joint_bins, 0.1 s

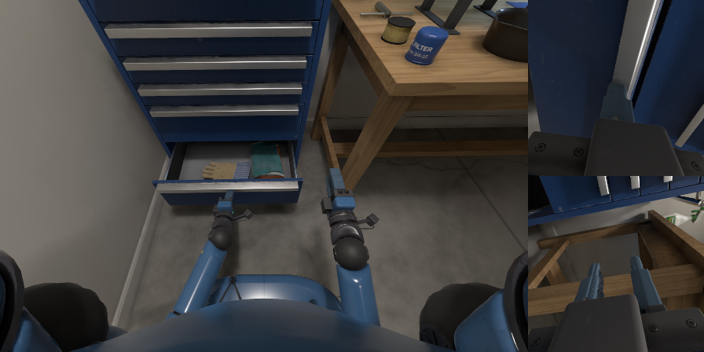R joints -4 -31 140 -11 -20 -80, 459 -206 401, 100 0 0, 0 0 100, 36. L joints -18 -16 104 -44 -24 138, 530 139 177, 94 0 -33, 33 1 94, 0. Torso joints 157. Base. Head 0 55. Camera 102 0 912, 58 0 -82, 0 -100 0

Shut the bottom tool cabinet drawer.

128 128 128 128 128 128 97 130 134 123 133 129 123 0 128 128 128 128 128 128
